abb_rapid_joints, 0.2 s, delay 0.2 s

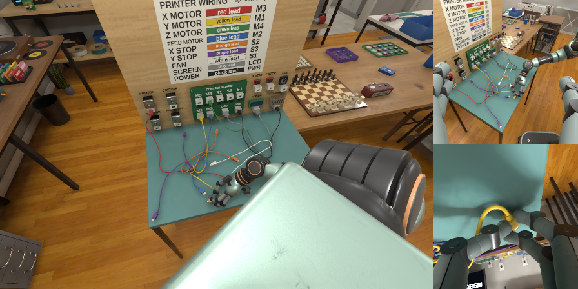R joints -31 37 107 74 -50 -145, 342 -253 20, 35 59 -73, -74 65 17, 0, tips 0 -2 140, 12 17 146, -12 2 142. L joints -15 146 116 45 66 147, 431 128 554, 0 -96 -29, -100 0 0, 126, tips 0 75 145, 12 -74 147, -12 -74 147. Torso joints 791. Base. Camera 107 -52 747, 45 -42 -78, -68 -73 0
T_ROB_R: MoveAbsJ [-30.5,36.8,107.2,74.3,-50.3,-145.2], vmax, fine, tool0;
T_ROB_R: g_MoveTo 0.0;
T_ROB_R: Set_thumb [0.0,-1.8,139.9];
T_ROB_R: Set_index [11.5,16.9,146.1];
T_ROB_R: Set_middle [-11.5,2.2,141.6];
T_ROB_L: MoveAbsJ [-15.0,146.5,116.5,44.7,66.0,147.4], vmax, fine, tool0;
T_ROB_L: g_MoveTo 126.1;
T_ROB_L: Set_thumb [0.0,75.1,145.5];
T_ROB_L: Set_index [11.5,-74.1,146.5];
T_ROB_L: Set_middle [-11.5,-74.1,146.5];
Set_torso [791.3];
Set_base [0.0,0.0,0.0];

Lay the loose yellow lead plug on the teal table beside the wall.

T_ROB_R: MoveAbsJ [-28.9,39.5,111.4,70.1,-55.4,-132.6], vmax, fine, tool0;
T_ROB_R: Set_thumb [0.0,20.4,123.3];
T_ROB_R: Set_index [11.5,-7.4,135.7];
T_ROB_R: Set_middle [-11.5,-5.2,137.7];
T_ROB_L: MoveAbsJ [-15.1,146.5,116.4,44.8,66.1,147.3], vmax, fine, tool0;
Set_base [0.1,0.1,0.0];
